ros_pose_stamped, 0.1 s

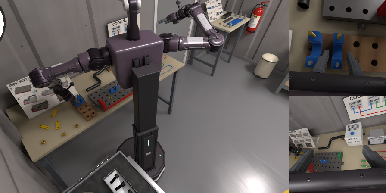R 374 -379 567, 62 61 -50, 51 -79 -33, 110. L 346 402 70, 14 -44 -89, -95 -32 0, 40. Base. Camera -818 340 1126, 64 -31 -70, -42 -91 0
right_pose: {position: {x: 0.3742, y: -0.3792, z: 0.5672}, orientation: {x: -0.850, y: -0.165, z: -0.418, w: 0.276}}
right_gripper: {position: 0.1100}
left_pose: {position: {x: 0.3456, y: 0.4024, z: 0.0699}, orientation: {x: 0.788, y: -0.568, z: 0.191, w: 0.139}}
left_gripper: {position: 0.0399}
base: {forward: 0.0000, left: 0.0000, turn_left: 0.000}

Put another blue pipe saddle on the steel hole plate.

right_pose: {position: {x: 0.3746, y: -0.3785, z: 0.5672}, orientation: {x: -0.849, y: -0.165, z: -0.418, w: 0.276}}
left_pose: {position: {x: 0.3462, y: 0.4021, z: 0.0483}, orientation: {x: 0.788, y: -0.569, z: 0.191, w: 0.138}}
